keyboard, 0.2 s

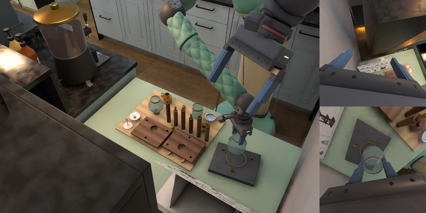R 278 995 753, 0 100 1, -27 -1 96, 51. L 121 391 413, -49 81 -33, -49 6 87, 110. Camera 1164, -5 72 69, 100 7 0

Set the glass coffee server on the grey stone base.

R> d4 f18 s19 x6 L> s1
